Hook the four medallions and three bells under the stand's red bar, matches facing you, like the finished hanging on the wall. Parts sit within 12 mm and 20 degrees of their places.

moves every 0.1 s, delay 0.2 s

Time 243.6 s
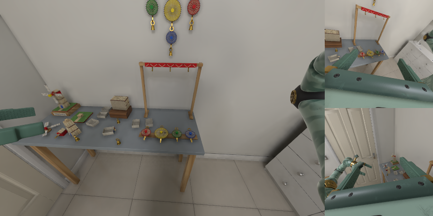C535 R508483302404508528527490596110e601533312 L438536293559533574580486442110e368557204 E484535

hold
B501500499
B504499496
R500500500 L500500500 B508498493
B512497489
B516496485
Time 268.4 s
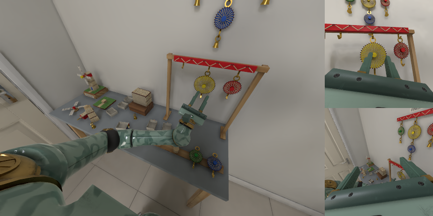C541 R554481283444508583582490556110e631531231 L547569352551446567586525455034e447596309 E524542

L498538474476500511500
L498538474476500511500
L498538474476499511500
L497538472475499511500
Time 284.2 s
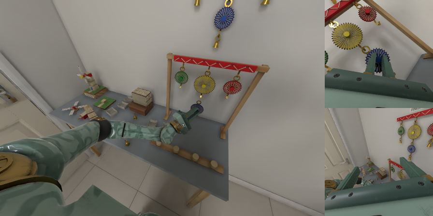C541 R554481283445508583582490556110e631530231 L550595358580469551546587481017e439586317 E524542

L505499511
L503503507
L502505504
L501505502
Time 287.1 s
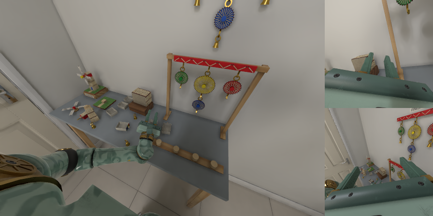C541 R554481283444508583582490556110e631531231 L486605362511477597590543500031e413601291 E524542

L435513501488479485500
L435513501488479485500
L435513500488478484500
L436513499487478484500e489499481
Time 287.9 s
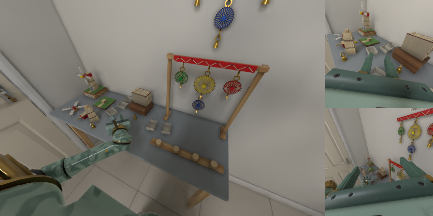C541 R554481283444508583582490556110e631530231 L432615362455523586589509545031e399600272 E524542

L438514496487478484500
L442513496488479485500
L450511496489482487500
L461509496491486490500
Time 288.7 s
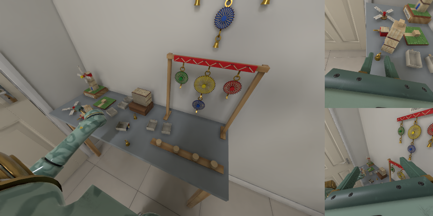C541 R554481283445508583582490556110e631530231 L392624360438563547561500580031e398600267 E524542

hold
hold
L498506502
L496513505
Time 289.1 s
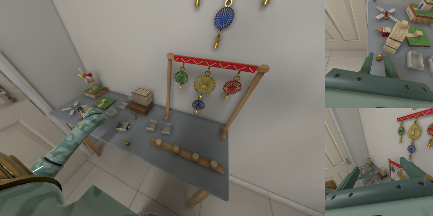C541 R554481283445508583582490556110e631530231 L391625360438563546560500580031e398600268 E524542

L494521508501501499500
L493527510
L494529509501502499500
L495526508
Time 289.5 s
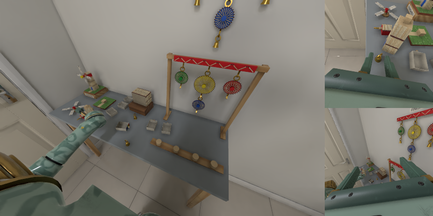C541 R554481283445508583582490556110e631530231 L389631363439564547560499580031e397599269 E524542

L497518504
L499510501
L500504500
hold
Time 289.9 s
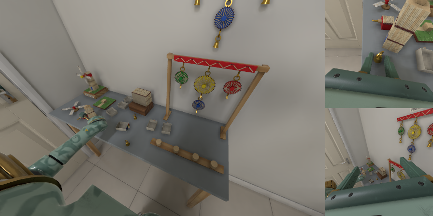C541 R554481283445509583582490556110e631530231 L387641365440564548561498579031e397599270 E524542

hold
hold
L500499499500500500482
hold
L500500500
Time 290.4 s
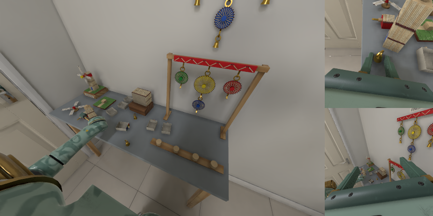C541 R554481283445508583582490556110e631530231 L387642366440564548561498579031e397599271 E524542

hold
L500498500
L500494500500500500495
L500486500
L500478500
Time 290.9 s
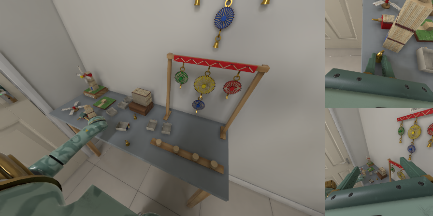C541 R554481283445508583582490556110e631530231 L387641366440564548561498579017e397599271 E524542

L502472500
L505469500500501500500
L513470500500505500500
L524475500500509500500
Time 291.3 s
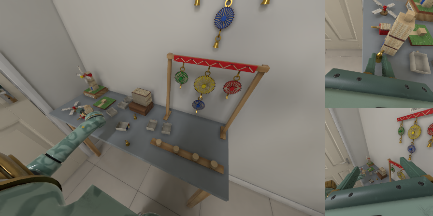C541 R554481283445508583582490556110e631530231 L388632366440564548562498579017e396598270 E524542

L538482500500513500500
L551489501500517500500
L560494500500521500500
L564497500500522500500
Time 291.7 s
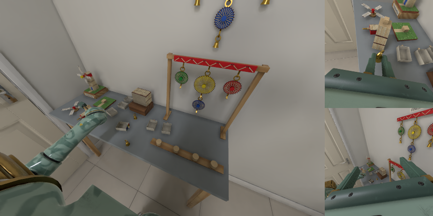C541 R554481283445508583582490556110e631530231 L401622366448564557573498568017e396597270 E524542

L566497500500523500500
L566497500500523499500
L566497499500523499500
L565497498500523500500
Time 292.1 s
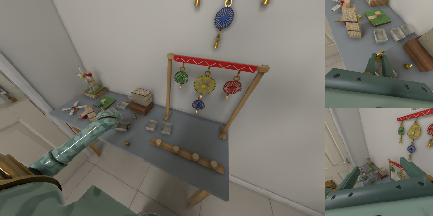C541 R554481283445508583582490556110e631530231 L428620366468563571591499542017e397598273 E524542

L567497498500523500500
L567497498500523499500
L567497497500524499500e519504518
L566497497499523500500
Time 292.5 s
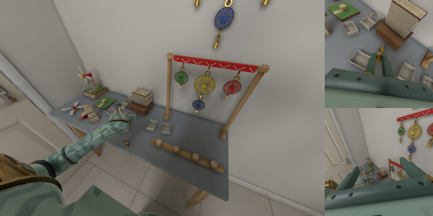C541 R554481283445508583582490556110e631530231 L455619365492563577599500511017e401599279 E524542

L567497496499523500500
L568497496500524499500
L567497496500524499500
L565496495500523499500e529500521
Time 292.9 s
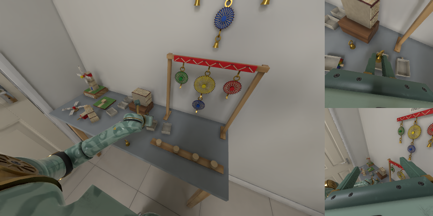C541 R554481283445508583582490556110e631530231 L483617363517563575597500478017e411601288 E524542

L566496495499523500500e532500520
L567496494500523500500
L567496494500523500500
L565497494499523499500
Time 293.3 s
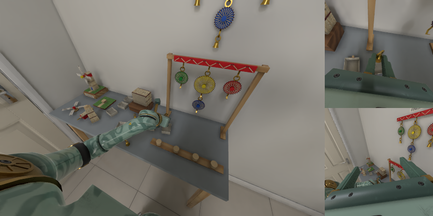C541 R554481283445509583582490556110e631531231 L511616362541563566585501447017e423601297 E524542

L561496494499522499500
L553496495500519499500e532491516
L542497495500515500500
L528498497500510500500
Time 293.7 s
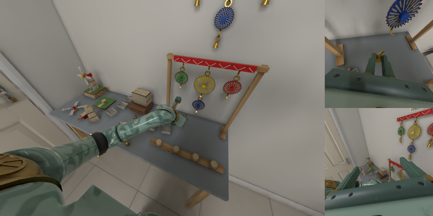C541 R554481283445509583582490556110e631531231 L537614359559564550564501423017e437598306 E524542

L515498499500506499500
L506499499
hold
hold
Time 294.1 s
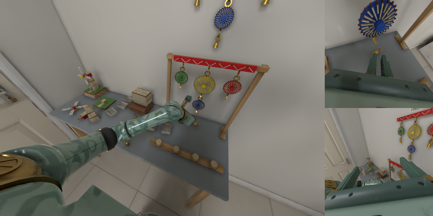C541 R554481283445508583582490556110e631530231 L547614358565563542554501416012e445595310 E524542

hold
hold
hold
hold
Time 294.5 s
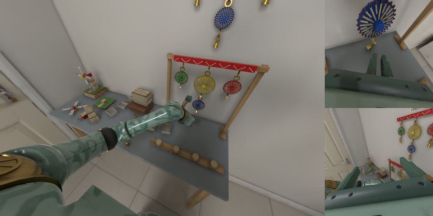C541 R554481283445508583582490556110e631530231 L548614358565563542553501415012e446595310 E524542

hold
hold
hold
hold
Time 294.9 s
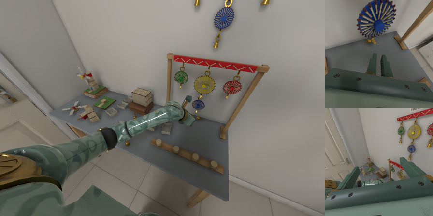C541 R554481283445508583582490556110e631530231 L548614358565563542553501415012e446595310 E524542

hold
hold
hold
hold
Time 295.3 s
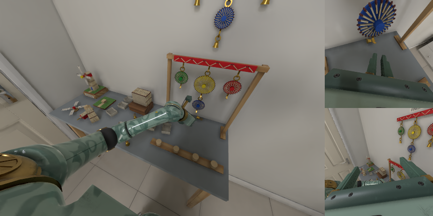C541 R554481283445508583582490556110e631530231 L548614358565563542553501415012e446595310 E524542

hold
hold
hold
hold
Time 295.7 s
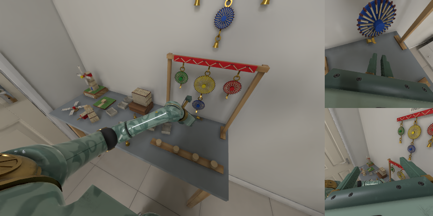C541 R554481283445508583582490556110e631530231 L548614358565563542553501415012e446595310 E524542

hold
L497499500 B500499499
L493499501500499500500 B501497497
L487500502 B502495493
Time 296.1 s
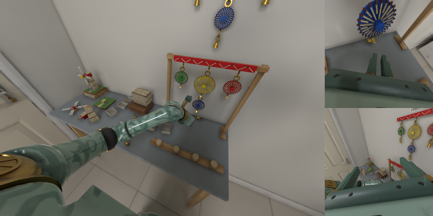C541 R554481283445508583582490556110e631530231 L548614358565563542553501415012e445595310 E524542

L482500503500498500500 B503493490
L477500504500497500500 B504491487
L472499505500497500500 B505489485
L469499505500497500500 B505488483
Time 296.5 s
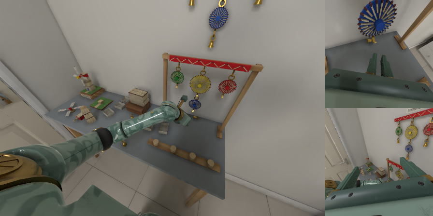C541 R554481283445508583582490556110e630530232 L542614359564563543555500417012e440595310 E524542

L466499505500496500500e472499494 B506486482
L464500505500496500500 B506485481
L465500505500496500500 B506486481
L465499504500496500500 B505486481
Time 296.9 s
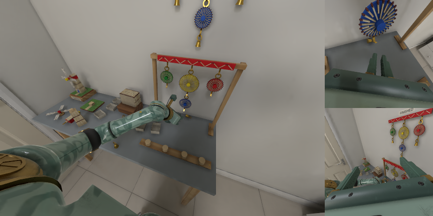C541 R554481283445508583582490556110e631531231 L530613361563563546559500419012e430594308 E524542

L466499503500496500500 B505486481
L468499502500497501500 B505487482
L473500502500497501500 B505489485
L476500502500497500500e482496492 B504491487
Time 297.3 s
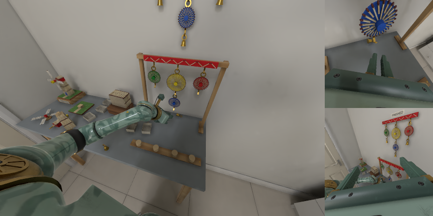C541 R554481283444508583582490556110e630531232 L513613363559563550564500423012e416591305 E524542

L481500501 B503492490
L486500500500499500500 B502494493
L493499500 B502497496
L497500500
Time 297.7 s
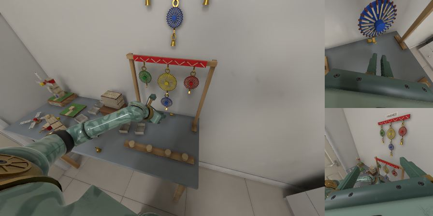C541 R554481283444508583582490556110e630530232 L504613363558563552566501425012e408589302 E524542

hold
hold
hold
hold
